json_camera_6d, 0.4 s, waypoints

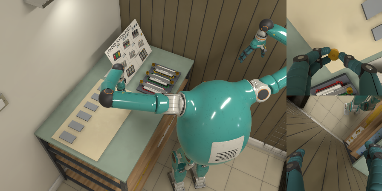R 662 -233 1594, 0 62 79, -97 18 -15, 126, tips 0 -75 146, 12 74 147, -12 74 147. L -148 -9 1729, 0 62 78, -48 -69 55, 16, tips 0 18 145, 12 -16 146, -12 -14 146. Base. Camera 2262, 0 -62 -79
{"right": {"position": [0.662, -0.233, 1.594], "rotation": [0.235, 0.765, -0.599, -0.972, 0.184, -0.146], "gripper": 0.126, "thumb": [0.000, -0.075, 0.146], "index": [0.012, 0.074, 0.147], "middle": [-0.012, 0.074, 0.147]}, "left": {"position": [-0.148, -0.009, 1.729], "rotation": [-0.879, 0.374, -0.297, -0.477, -0.686, 0.549], "gripper": 0.016, "thumb": [0.000, 0.018, 0.145], "index": [0.012, -0.016, 0.146], "middle": [-0.012, -0.014, 0.146]}, "base": [0.000, 0.000, 0.000]}

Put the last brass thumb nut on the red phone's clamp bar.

{"right": {"position": [0.662, -0.233, 1.594], "rotation": [0.234, 0.766, -0.599, -0.972, 0.182, -0.147], "gripper": 0.126, "thumb": [0.000, -0.075, 0.146], "index": [0.012, 0.074, 0.147], "middle": [-0.012, 0.074, 0.147]}, "left": {"position": [-0.057, -0.067, 1.773], "rotation": [-0.613, 0.621, -0.489, -0.790, -0.481, 0.380], "gripper": 0.002, "thumb": [0.000, 0.010, 0.142], "index": [0.012, -0.009, 0.144], "middle": [-0.012, -0.009, 0.144]}, "base": [0.000, 0.000, 0.000]}
